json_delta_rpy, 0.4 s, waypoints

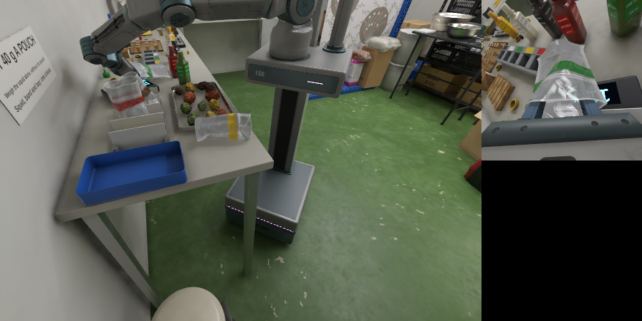R 237 -617 889, -79 -14 -59, 19 87 -46, 52. Base. Camera 938 211 1236, -68 -31 -66, -42 91 0

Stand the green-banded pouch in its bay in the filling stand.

{"arm": {"position": {"x": -17.0, "y": 19.0, "z": 27.2}, "rotation": {"roll": -0.1, "pitch": -1.2, "yaw": 0.2}, "grip": 0.58}}
